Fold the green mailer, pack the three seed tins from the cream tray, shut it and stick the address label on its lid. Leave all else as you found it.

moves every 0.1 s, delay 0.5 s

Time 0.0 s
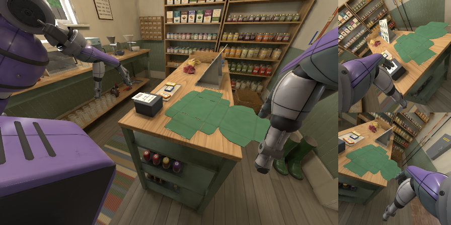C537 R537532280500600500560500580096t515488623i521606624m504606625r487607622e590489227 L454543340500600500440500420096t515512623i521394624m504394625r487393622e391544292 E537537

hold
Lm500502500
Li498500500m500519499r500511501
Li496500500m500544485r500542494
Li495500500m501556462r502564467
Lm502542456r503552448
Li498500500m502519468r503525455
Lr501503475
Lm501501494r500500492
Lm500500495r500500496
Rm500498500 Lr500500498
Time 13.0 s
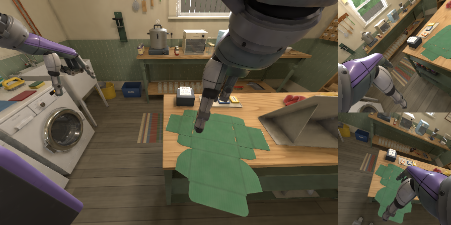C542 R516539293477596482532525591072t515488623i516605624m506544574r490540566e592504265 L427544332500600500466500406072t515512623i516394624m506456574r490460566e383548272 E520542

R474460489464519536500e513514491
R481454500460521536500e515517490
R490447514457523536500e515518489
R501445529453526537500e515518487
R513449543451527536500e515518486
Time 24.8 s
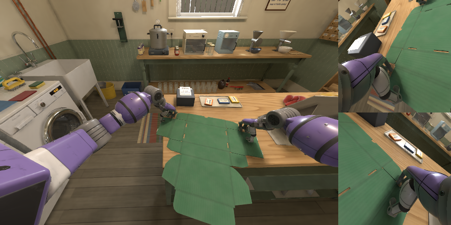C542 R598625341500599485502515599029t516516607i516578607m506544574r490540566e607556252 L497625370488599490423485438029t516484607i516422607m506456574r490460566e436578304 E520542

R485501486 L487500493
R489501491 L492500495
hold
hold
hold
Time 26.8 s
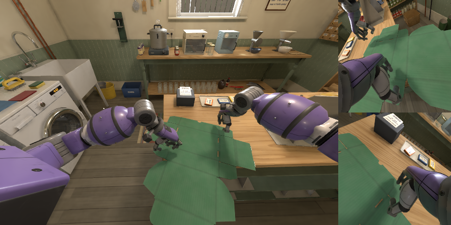C542 R566613346499595470505530595029t516516607i516578607m506544574r490540566e594551268 L498616312482597484405479478029t516484607i516422607m506456574r490460566e415579292 E520542

L503505486
hold
hold
hold
hold
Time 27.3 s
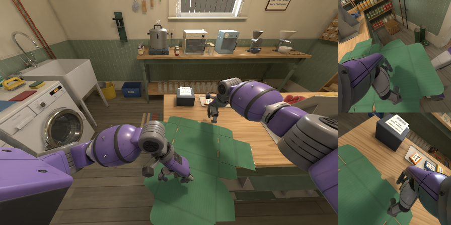C542 R557614359497593463505537593029t516516607i516578607m506544574r490540566e570549282 L505619282479596481402479503029t516484607i516422607m506456574r490460566e420587288 E520542

R500503500 L500508499
R500506500 L501515499
R500508500 L501517500
R499507500 L501517502
R499507499 L501517502
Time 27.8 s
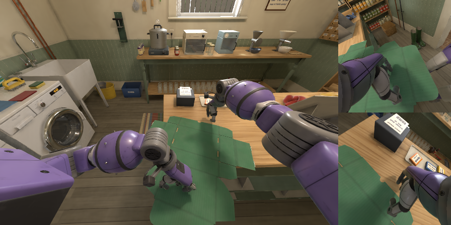C542 R557615361498593463506537593029t516516607i516578607m506544574r490540566e566549283 L505620279478596481402479506029t516484607i516422607m506456574r490460566e421588287 E520542

R500507499 L501516503
R500507500 L501516503
R499507499 L501516503
R496505492 L500511502i500499501
R495502484
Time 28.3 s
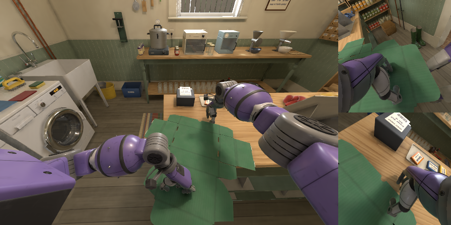C542 R557618361498593463506537593029t516516607i516578607m506544574r490540566e564551283 L506628279478596481402479506029t516484607i516422607m506456574r490460566e421590284 E520542

R495501479t500499500 L500503500499499501500
R494501480 L499499500
R495501488 L499480500500500500500
L501462503502500500500
L509467517508501498500
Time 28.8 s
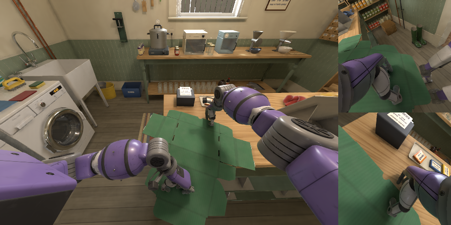C542 R556621360498593463506537593029t516516607i516578607m506544574r490540566e567553282 L507635280479596481402480506029t516484607i516422607m506456574r490460566e421591283 E520542

L517481532513502496500
Ri500498500 L521491540515502495500
L522495543517502494500
Ri500498499 L522497542517502493500
Rm501500500 L521497542517502493500
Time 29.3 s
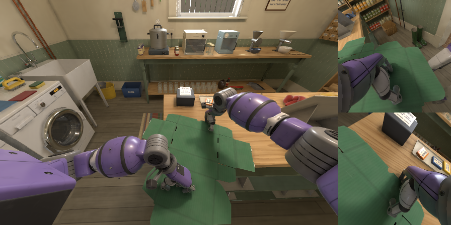C542 R553621352498593463506537593030t516516607i516579608m506544574r490540566e578555277 L507626280480596483402480505029t516484607i516422608m506456574r490460566e421589286 E520542

L521497543517502494500
L521500542517502494500
L520507539516501494500
L516514532513501495500
L510515520509501496500
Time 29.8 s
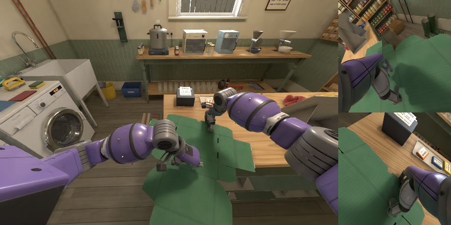C542 R553621352498593463506537593030t516516607i516578608m506543574r490540566e578555277 L518621302489599511401488505029t516484607i516422608m506456574r490460566e428588292 E520542

Rm499500500 L503511506
L500511500
L499511500
L498510499
Li499497502
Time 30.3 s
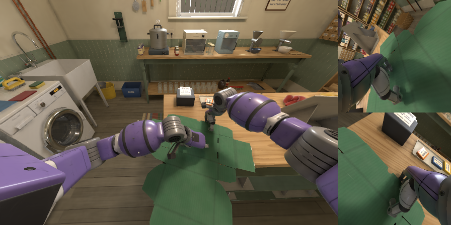C542 R553621352498593463506537593030t516516607i516578608m507543574r490540566e578555277 L529623325499592539400497505029t516484607i516422608m506456574r490460566e434588295 E520542

Ri500497498 Lt501501500
Li499497503
R500497500501499500500 Li499496503
R497492496503496500500i500496498m500501500
R495487492506492500500i501496498e523493490 Lt502502501
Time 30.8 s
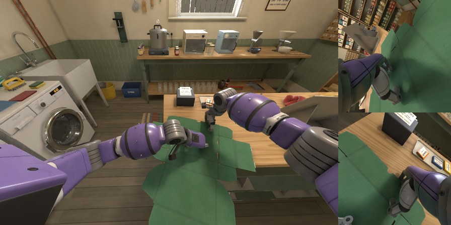C542 R554622352498593463506537593030t516516607i516579608m506543574r490540566e578555277 L530625328502590543400500506028t515483607i516424606m506456574r490460566e434589293 E520542

R495484488510489500500i501494498 Li499495504
R496483484512488501500
R496486481512487502500i501491497m500500501 Li499494503
R496490478512487502500
R496494477510487502500i501492497 Li499493503
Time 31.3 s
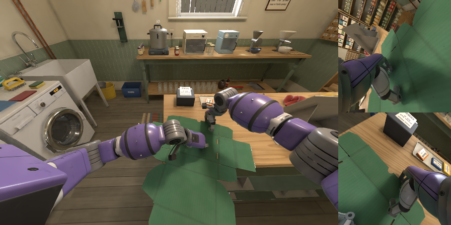C542 R553620351499594465502535594031t516516607i515581608m506544574r490540566e580555276 L530625327502590543400500506028t515483607i516424606m506456574r490460566e434589293 E520542

R497498476506487502500i501492497
R497501477502487501500 Lt502502500i498492503
R498505479499488500500i501494498
R498510480498490500500i501495499
R498514481498492500500 Li498492503
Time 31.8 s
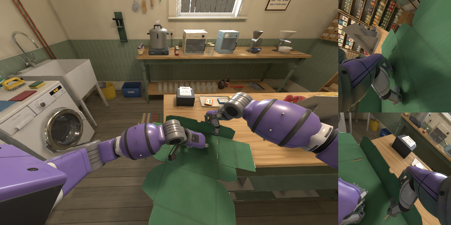C542 R552613342503599487481513597030t516516607i516579607m506544574r490540566e597552265 L530625327502590543400500506028t515484607i516424607m506456574r490460566e434589293 E520542

R498517483497495500500
R499518487i500497500 Lt503503500
R499516490498500499500i500497501e500503498 Li499492503
R500511493i500497503
R501501501498501499500i500497504 Lt502503500
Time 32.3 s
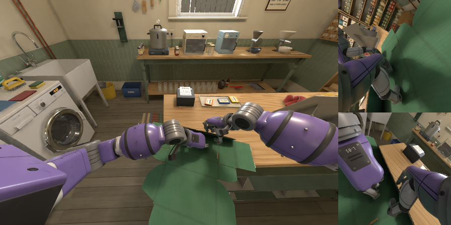C542 R550614331505599491461510591029t516516607i516576606m506544575r490540566e604554256 L530625327502590543400500506029t516483607i516423607m506456574r490460566e434589293 E520542

R503491510499502500500i500497504
R504482515500505500500i499499504
R504474516501507500500 Li499493503
R502470511500505500500i500500501 L499508499
R501471506500503500500i500500499
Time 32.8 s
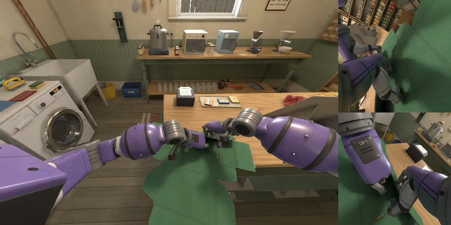C542 R550617329505599491460510591029t516516607i516577605m506544575r490540566e605555255 L530625327502590543400500506029t516484607i516422607m506456574r490460566e434589293 E520542

R500481503i500502499 Li499494503
Ri500502498
Ri500502499 L499508499499500502500
R501501501
Lt501502500
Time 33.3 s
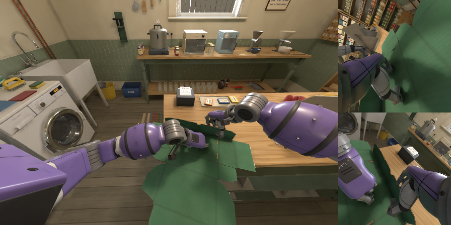C542 R551604335503600491468510594029t516516607i516575609m506544575r490540566e604550258 L530625327502590543400500506030t516484607i516421608m506456574r490460566e434589293 E520542

hold
hold
R501501501 Li499495503
R501501502
hold
Lt500501500
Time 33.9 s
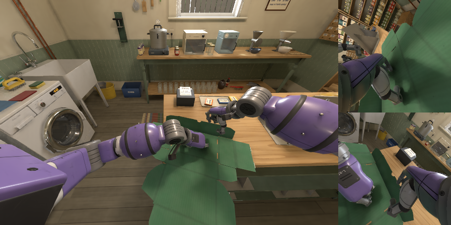C542 R551601336503600491469509594030t516516607i516578608m506544575r490540566e604548258 L530625327502590543400499506031t517485607i516421608m506456574r490460566e434589294 E520542

Li499495502
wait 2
Re497517498 Lt500500499
Re493530496
Re491532496
Re489530497
Re486531498 Li500496502
Re484530498
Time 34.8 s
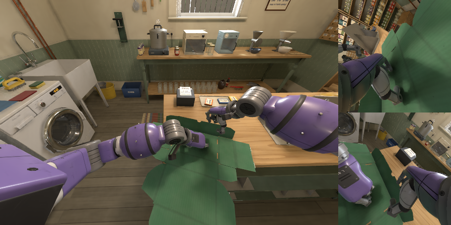C542 R551601336503600491469509594030t516516607i516578608m506544575r490540566e604548259 L530625327502590543400500506031t516485607i516421608m506456574r490460566e434589294 E520542

Re482529498
Re479528499 Lt500501500i500497503
Re476528500
Re475525500
Re473523501 Li500497502
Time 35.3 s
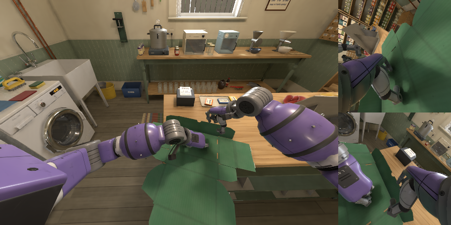C542 R551601336503600491469509594030t516516607i516578608m506544575r490540566e599565257 L530625327502590543400500506030t516484607i516421607m506456574r490460566e434589293 E520542

R505499493502499500500t499496506i499504506e481522493 L498505500
R518495473506496502500t499492512i499510514e506520470 L496497502496501502500t499500499
R530491456509494504500t499488515i499514516e527515450 L493490505494502503500i500498502
R535490450510493504500t498485512i500512511e531510440 L491488507492503503500t500499500i500501500
R533491449511493504500t500488506 L488491508490503503500i500503499
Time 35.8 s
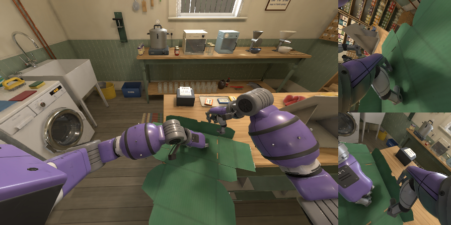C542 R551601336503600491469509594030t516516607i516578608m506544575r490540566e587580256 L530625327502590543400500506030t516484607i516422608m506456574r490460566e434589293 E520542

R530492447511493505500t502494502i500505501 L487493510489503502500i500503498
R524497445510493506500t501497500i500503500 L488496509489503502500
R515504442511494506500e495506420 L488497509489504502500
R506511441511495507500e475511420 L488498509489504502500
R501515440510496507500e463507420 L487499509489503502500
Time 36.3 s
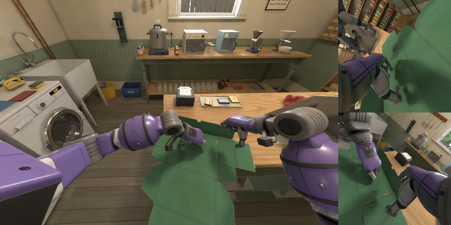C542 R564597317497600506460493591054t514500624i515594625m506544575r490540566e591590237 L526621329500594533401497510031t516484607i516419609m506456574r490460566e433585297 E520542

R499516440510496507500 L488498510489503502500
R498517440511497507500 L488499510489504503500
R494519443511497507500 L489499509489504503500
R487522446510497507500 L489500509489503502500
R478525450510498507500 L488500510489503502500
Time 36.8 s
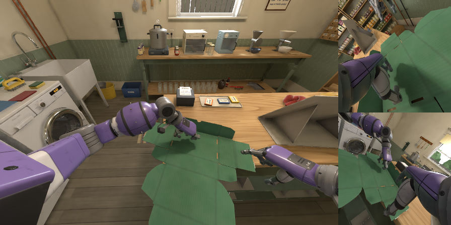C542 R573598287485595527453469583060t515495624i515598625m506544575r490540566e593593195 L520619334499599513402496517029t516484607i516422608m506456574r490460566e432579302 E520542

R470527457509499507500e439484472 L488502510490503502500
R465529460509500507500e455472471 L489505509490503502500
R463529462509499506500e474464471 L491511507491503502500
R467531468507500505500e489469478 L494514505494503502500
R478535486503500503500e501491494 L497513503
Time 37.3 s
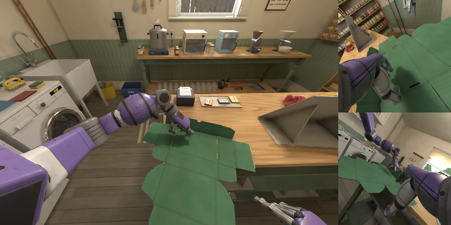C542 R569609257473585545454448572060t515495624i515598625m506544575r490540566e563590159 L513619338495600492403497524029t516484607i516422607m506456574r490460566e435576305 E520542

R487538500e502511507 L499512501
R491537506e502518513 L500509501500500500500
R491531505e504513510 L500509500
R495516503e505506505 Lt500501500
R499505501 Lt499501500
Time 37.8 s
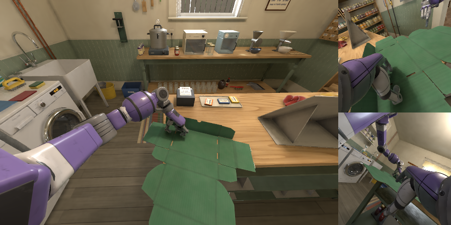C542 R550627237464574557460433562060t515495624i515598625m506544575r490540566e542576144 L508624341491597478405498530029t516484607i516422607m506456574r490460566e442574308 E520542

hold
Lt498501500i500500501
hold
hold
hold
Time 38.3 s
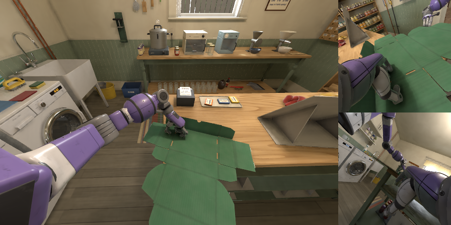C542 R547640239464574557460433562060t515495624i515598625m506544575r490540566e543581148 L508626342491597478405498530029t517483607i516422607m506456574r490460566e443575308 E520542

Lt498501500i500499501
R501499500
Lt497501500
R500500501
R499500502
R494502510501500501500 L499506499
R488505520 L498507499
R484506526502500501500e503513511 L498508499i499498501
R484504526502500501500e509511509 L498509499499499500500
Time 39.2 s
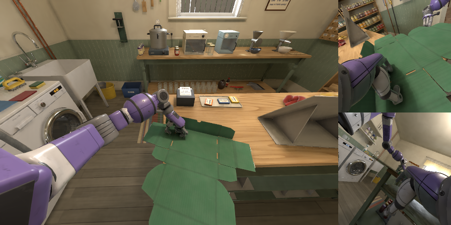C542 R547639239464574557460433562060t515495624i515598625m506544575r490540566e543581148 L508626342491597478405498530029t517484607i516423607m506456574r490460566e443575308 E520542

R489487518504500503500e506503502
R496464508507501505500e498493494
R500452508509502506500e495491493 Lt498502501
R501451513510502506500e495496497 Li500499502
R501455522511503506500e496504503
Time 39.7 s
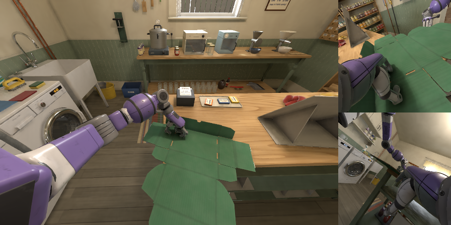C542 R541641248463572558461431560060t515495624i515598625m506544575r490540566e543585152 L508626342491597478405498530029t516484607i516422607m506456574r490460566e443575308 E520542

R499462529511503506500e502510509
R498467536511503506500i500502499e509516515 Li499498502
R497470542510503506500e508522522
R497476545508503505500i500504499e508526529
R498480548507502504500i500504499 Lt498502500
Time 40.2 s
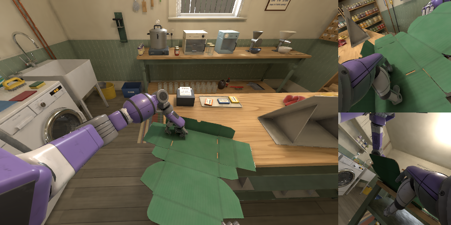C542 R540620255458559569469419550060t515495624i515597626m506544575r490540566e543584150 L508626342492597478404499529029t516484607i516422607m506456574r490460566e442575308 E520542

R498483549i500505499e510527539
R498484551e515525542
R499489550496500498500
R500492551490500495500 Li499497501
R502494546487501493500
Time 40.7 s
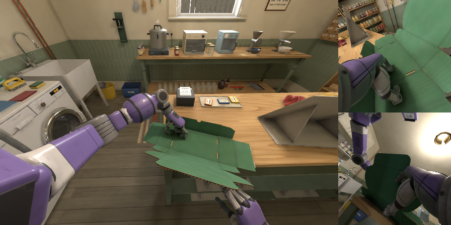C542 R538603277457541580480409536060t515495624i515597625m506544575r490540566e547593160 L508626342492597478404499529029t516484607i516423608m506456574r490460566e442575308 E520542

R503497536487501492500i499500500e549496539
R502499531486501492500i499499501e518502539
R502502530484501492500e497508541
R504503529483501491500i499498501e492508545
R504504529482501491500i500497500 Lt499503500
